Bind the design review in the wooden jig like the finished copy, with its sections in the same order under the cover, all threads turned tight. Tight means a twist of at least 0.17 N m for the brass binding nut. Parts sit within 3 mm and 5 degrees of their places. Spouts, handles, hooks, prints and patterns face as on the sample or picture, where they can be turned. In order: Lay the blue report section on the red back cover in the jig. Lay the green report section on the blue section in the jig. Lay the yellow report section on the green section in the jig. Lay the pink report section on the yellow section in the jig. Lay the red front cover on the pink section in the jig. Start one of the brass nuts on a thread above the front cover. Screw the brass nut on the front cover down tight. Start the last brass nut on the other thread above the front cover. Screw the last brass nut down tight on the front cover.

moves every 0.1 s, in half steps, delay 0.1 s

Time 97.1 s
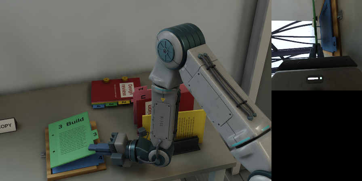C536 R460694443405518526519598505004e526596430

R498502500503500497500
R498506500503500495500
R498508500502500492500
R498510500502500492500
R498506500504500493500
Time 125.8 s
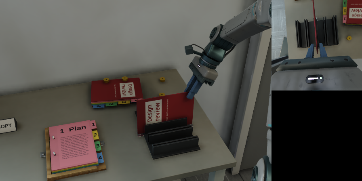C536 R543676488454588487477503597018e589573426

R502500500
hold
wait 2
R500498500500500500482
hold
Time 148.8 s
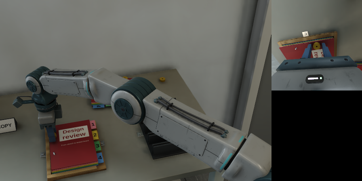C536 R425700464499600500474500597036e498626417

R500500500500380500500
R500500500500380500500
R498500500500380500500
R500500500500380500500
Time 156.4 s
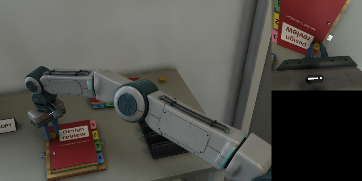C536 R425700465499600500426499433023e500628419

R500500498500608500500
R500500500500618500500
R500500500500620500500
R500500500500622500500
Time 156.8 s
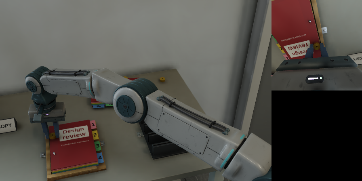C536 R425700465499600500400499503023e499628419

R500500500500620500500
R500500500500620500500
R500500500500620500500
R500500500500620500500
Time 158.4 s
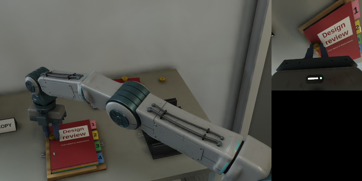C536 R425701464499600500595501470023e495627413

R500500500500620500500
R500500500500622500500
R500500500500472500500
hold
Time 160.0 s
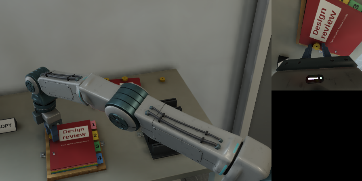C536 R425701464500600500561500420045e495628412

hold
hold
hold
R500488502
R501476502
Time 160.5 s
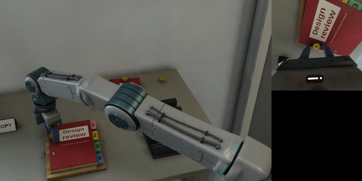C536 R425701464500600500560500420046e495627412

R515472516500496500500
R534478531500492502500
R556482557500486502500
R574484575500478502500
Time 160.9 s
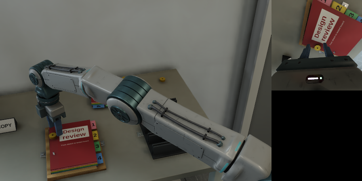C536 R429696469499600500563501422046e496623413

R586488586500468502500
R591490592501460504500
R593490592504452507500
R593492592506446508500
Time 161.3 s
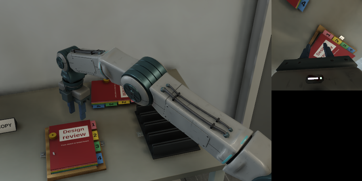C536 R447693487496600500580503440046e505615421

R593492592508442508500
R593494592508440508500
R593494592513438507500
R594496590515440508500
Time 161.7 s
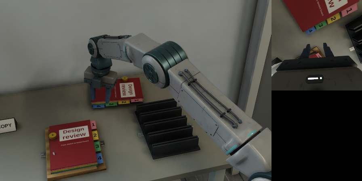C536 R467692506489599503597511477046e518610431

R594498590517442506500
R595502593521444507500
R595504593523444508500
R596506591525446506500
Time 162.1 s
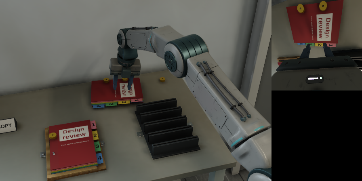C536 R486692525482598511597516520046e532609441

R596508591528450505500
R594510588530454503500
R596514589530458503500
R594518586526464502500
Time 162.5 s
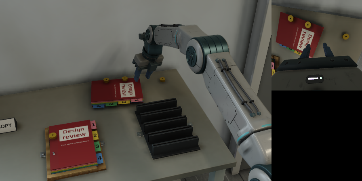C536 R506693543473594522583511554046e547613449

R588522581523474499500
R578524568517482498500
R556520548511490498500
R538514532506496499500
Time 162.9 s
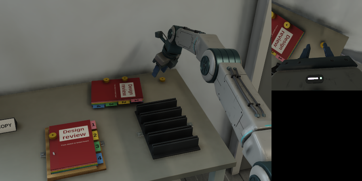C536 R524698558469590530573502569046e559626455

R515506516
R505502505
hold
hold
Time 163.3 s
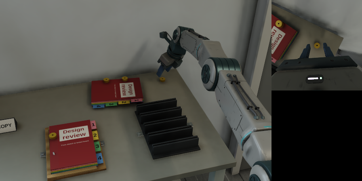C536 R527699561469590532572500569046e561635457

R500506500
R500518500
R500532500
R500540500
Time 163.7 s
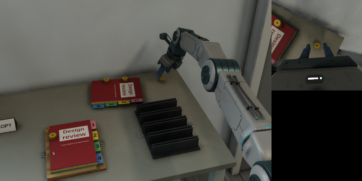C536 R527701561469590532572500569046e561635457

R500536500
R500526500
hold
hold
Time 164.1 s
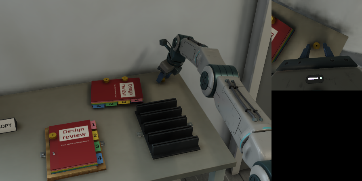C536 R527708561469590532572500569046e561641457

hold
hold
R500500500500500500460
R500500500500500500460
R500500498500500500470
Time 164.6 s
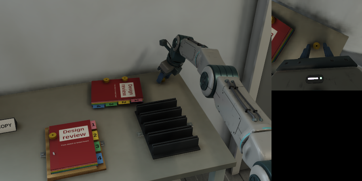C536 R527708562469590532572500569030e561641457

hold
hold
R498490500
R495480497500498498500
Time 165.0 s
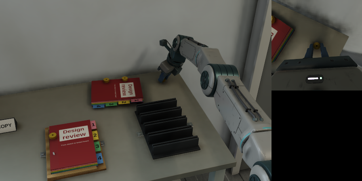C536 R527708561469590532572500569024e561640457

R483470486497492495500
R468464472494486490500
R445454454489478487500
R430446438484470482500
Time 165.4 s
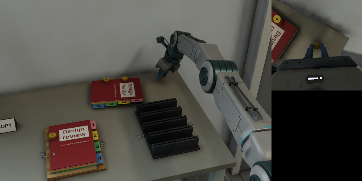C536 R524703559470591529568499573024e559635457

R419446425482462479500
R413456415482454479500
R413464407484446482500
R415480401484440482500e437510481
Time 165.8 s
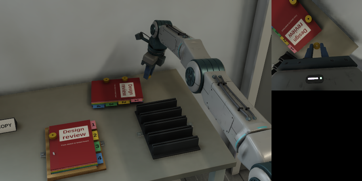C536 R508692545478597512547500588024e547634454

R416488398483434486500e441500473
R418500394482430488500e441500473
R418502394483428492500
R418504394482428496500
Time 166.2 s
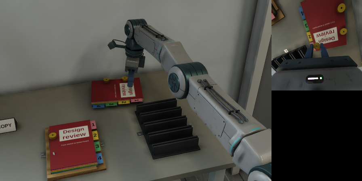C536 R490690524488599492504508600024e535634449

R420504395481426502500
R418504394480426506500
R418500394481426512500
R418500396482428516500
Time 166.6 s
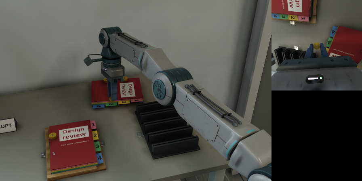C536 R473691503497597476453519586024e523636442

R418498396483428521500
R417496398484430525500
R417494398485434527500
R419496398488440526500
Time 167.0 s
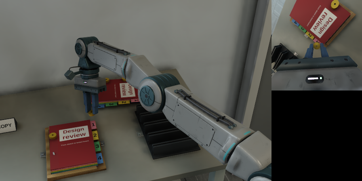C536 R456690481499593464415518549024e514635436

R422494397491448522500
R424496395491456520500
R433496404494466515500
R442496414497476512500
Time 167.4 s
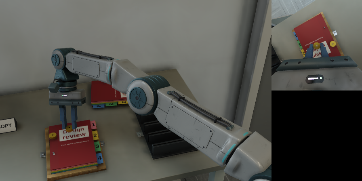C536 R440689460499590457401505511024e507631428

R460496437501486506500
R475498459501492504500
R488500481
R496500493
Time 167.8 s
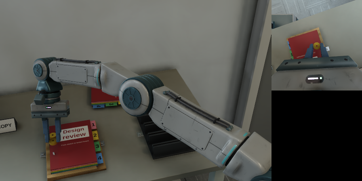C536 R430689446500590456400499499024e503626423

hold
hold
R500510502
R500520502
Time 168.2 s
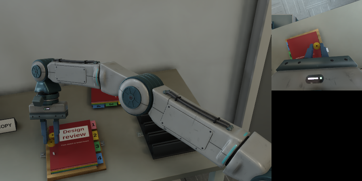C536 R430689445500590456400499498024e503626422

R500530500
R500530500
R500526500
R500520500
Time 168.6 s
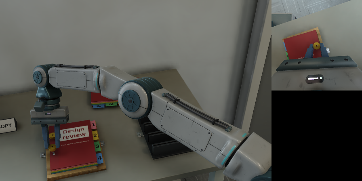C536 R430695445500590456400499498024e502629423

R500516500
R500512500
R500510500
R500508500
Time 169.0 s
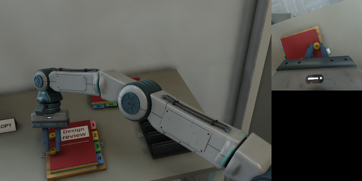C536 R430698445500590456400499498024e502631423

hold
hold
hold
R500500500500500500516
hold
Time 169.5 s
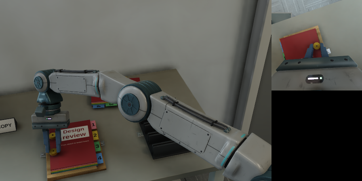C536 R430699445500590456400499498024e502631423

hold
hold
hold
R500500500503494503500
R500500500508484508500
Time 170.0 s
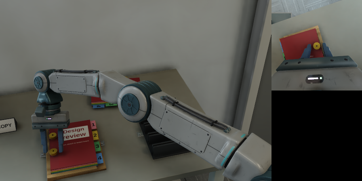C536 R430699445500590456400499498040e502631423

R500500500515468514500
R500502500522456518500
R500500500526450519500
R500500500527446517500
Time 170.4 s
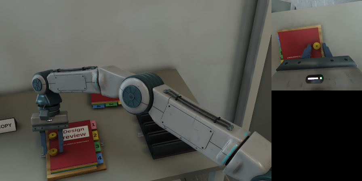C536 R430699445500594466403492478040e503623422

R500500500527444515500
R500502500526444512500
R500500500527444508500
R500502500525448506500
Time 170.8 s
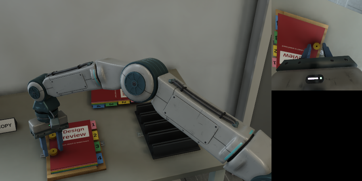C536 R429700445499599484420490441040e505612419

R498500500520460503500
R500500500512474501460
R500500502506488499500
R500502500502496500500
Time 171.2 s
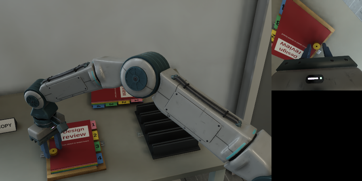C536 R429700445499600499441498419037e505606416

hold
hold
hold
R500500500502528500500
R500500500502560500500
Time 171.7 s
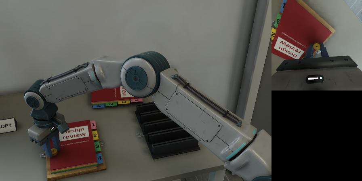C536 R429700445499600499443499418024e505606416

R500500500500588500500
R500500500500606500500
R500500500500616498500
R500500500500618498500
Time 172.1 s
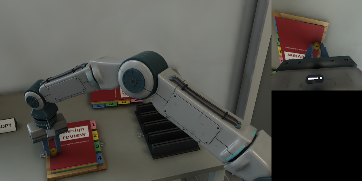C536 R429700445499600499408499461024e503605413

R500500500500618500500
R500500500500618500500
R500500500500618498500
R500500500500618498500
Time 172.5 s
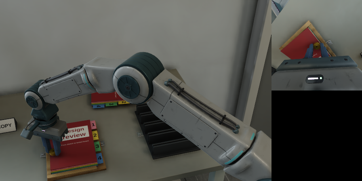C536 R429700445499600500410499543024e501604408

R500500500500618500500
R500500500500618500500
R500500500500618500500
R500500500500618500500
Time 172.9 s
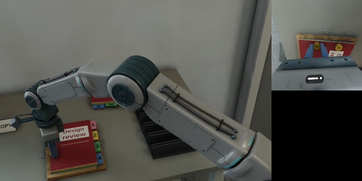C536 R429700445499600500472500596024e498604403

R500500500498618500500
R500500502498618500500
R500500502500618500500
R500500500500618500500
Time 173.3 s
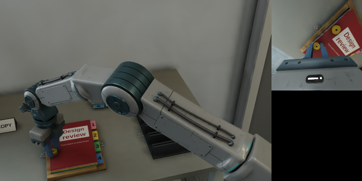C536 R429700445499600500552500585024e495605398

R500500500500618500500
R500500500500618500500
R500500502500618500500
R500500502500618500500
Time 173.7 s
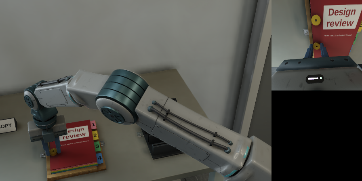C536 R429700445500600500598500518024e492607393

R500500502500618500500
R502500500500618500500
R502500500500618500500
R502500500500618500500
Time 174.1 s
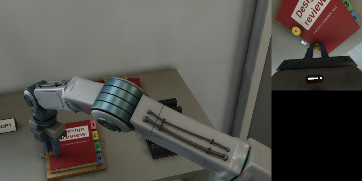C536 R429700445500600500579500439024e490609389

R502500500500618500500
R502500500500618500500
R502500500500618500500
R500500500500616500500
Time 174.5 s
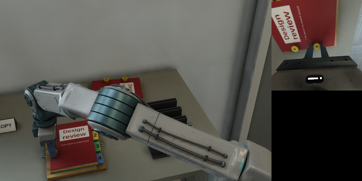C536 R429700445499600500507500400024e488611386

R500500500500600500500e488518481
R500500500500578500500
R500500500500544500500
R500500500500516500500
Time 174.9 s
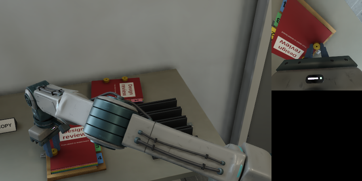C536 R429700445499600500441499420024e486614382

hold
hold
R500500500500472500512
R500500500500440500500
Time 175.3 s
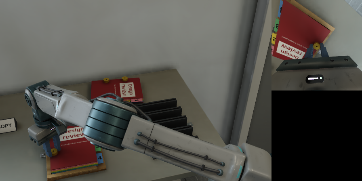C536 R429700445499600500435499424024e486615382

R500500500500410500500
R502500500500392500500
R502498500500382500500
R500500500500380500500
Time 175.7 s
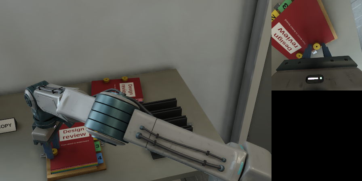C536 R429700445499600500486500401036e487612385

R500500500500380500500
R500500500500382500500
R500500500500382500500
R500498500500380500500
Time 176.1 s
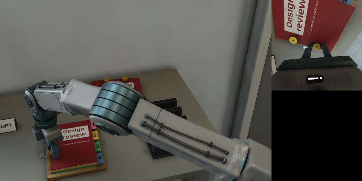C536 R430700445500600500565500424036e490609389

R500500500500380500500
R500500500500380500500e510492517
R500500500500380500500
R500500500500380500500
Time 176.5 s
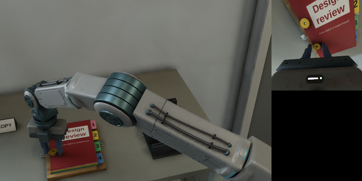C536 R429700445499600500600501499036e492607393

R502498500500382500500
R502500500500382500500
R500500500500380500500
R500500500500380500500
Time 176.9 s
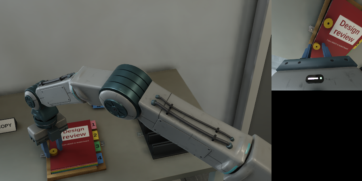C536 R430700445499600500567500574036e495605397

R500500500500380500500
R500500500500380500500
R500500500500380500500
R500500500500382500500
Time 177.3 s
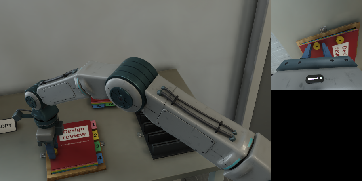C536 R429700445499600500487500599036e498604403

R500500500500382500500
R500500500500380500500
R500500500500380500500e510502519
R500500500500380500500
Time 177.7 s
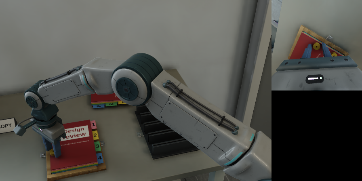C536 R429700445499600500417499556036e501604408

R500500500500382500500
R502500500500382500500
R502498500500380500500
R500500500500382500500
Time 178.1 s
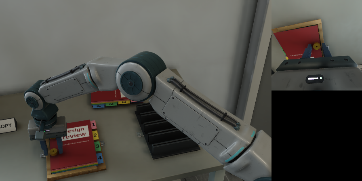C536 R430700445500600499403499475036e503605412

R498500500500400500500
R500500500500426500464
R500500498500484502500
R502500500500540502500
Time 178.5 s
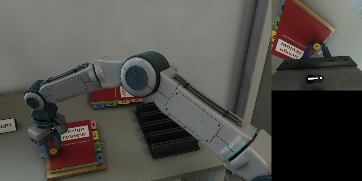C536 R429700445500600500443500418024e505606416

R502500500500586500500
R500500500500610500500
R500500500500620500500
R500500500500620500500
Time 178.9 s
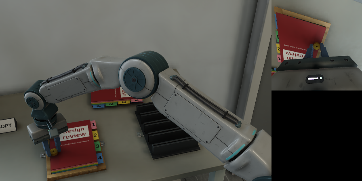C536 R430700445500600500411499454024e504605414

R500500500500620500500
R500500500500620500500
R500500500500620500500
R500500500500618500500
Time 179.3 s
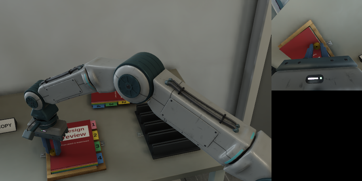C536 R430700445499600500407500537024e501604409

R500500500500618500500
R500500500500620500500
R500500500500620500500
R500500500500620500500
